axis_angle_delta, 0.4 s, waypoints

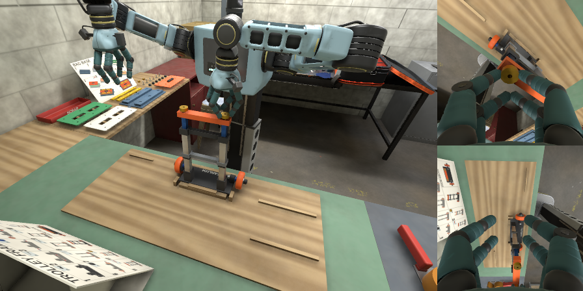R 464 -188 440, -2 0 -100, -97 -22 1, 40, tips 18 -28 131, 19 28 131, -19 28 131, -19 -28 131. L 354 129 362, -5 -6 -100, 77 -64 0, 22, tips 18 18 131, 19 -20 131, -19 -6 127, -19 7 127. Base. Camera 876 408 652, -71 -39 -58, -50 86 3

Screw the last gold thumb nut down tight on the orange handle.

right position: 0.0 0.0 0.0; gripper: 4.0; thumb: 0.0 0.0 0.0; index: 0.0 0.0 0.0; middle: 0.0 0.0 0.0; ring: 0.0 0.0 0.0
left position: -0.6 1.7 0.1; rotation: 0.00 0.00 -1.00 62.0; gripper: 0.7; thumb: 0.0 -1.0 -0.3; index: 0.0 1.5 -0.5; middle: 0.0 0.3 -0.1; ring: 0.0 -0.3 -0.2
base: 0.0 0.0 0.0
